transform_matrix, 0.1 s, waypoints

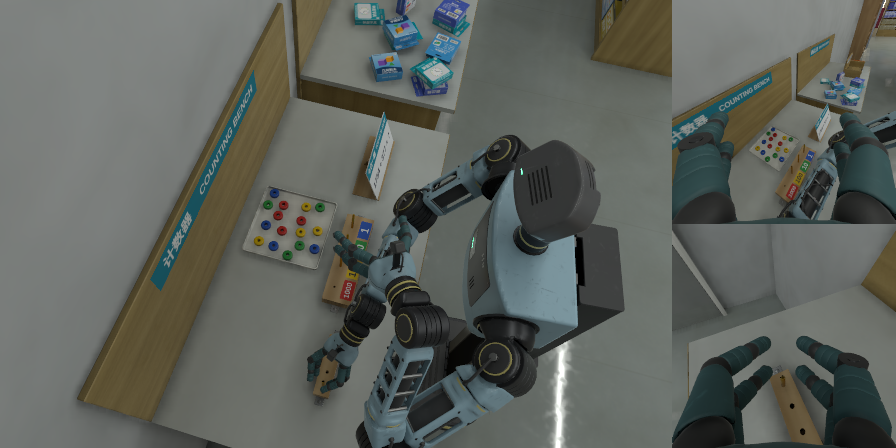R 413 272 161, 37 69 -62, 88 -47 0, 26, tips 19 -21 131, 19 21 131, -19 21 131, -19 -21 131. L 359 59 574, 47 -82 -33, -88 -48 -7, 112, tips 19 66 131, 19 -66 131, -19 -66 131, -19 66 131. Base. Camera 372 475 1399, 6 -46 -89, -98 -19 3
right matrix: 0.293 0.880 0.372 0.413 0.541 -0.474 0.695 0.272 0.788 -0.003 -0.615 0.161; gripper: 0.026; thumb: 0.019 -0.021 0.131; index: 0.019 0.021 0.131; middle: -0.019 0.021 0.131; ring: -0.019 -0.021 0.131
left matrix: 0.105 -0.876 0.470 0.359 -0.321 -0.478 -0.818 0.059 0.941 -0.065 -0.332 0.574; gripper: 0.112; thumb: 0.019 0.066 0.131; index: 0.019 -0.066 0.131; middle: -0.019 -0.066 0.131; ring: -0.019 0.066 0.131
base: 0.000 0.000 0.000

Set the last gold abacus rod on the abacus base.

right matrix: 0.296 0.876 0.380 0.411 0.542 -0.481 0.689 0.274 0.786 0.002 -0.618 0.152; gripper: 0.025
left matrix: 0.104 -0.876 0.471 0.359 -0.322 -0.477 -0.818 0.060 0.941 -0.066 -0.332 0.574
base: 0.000 0.000 0.001
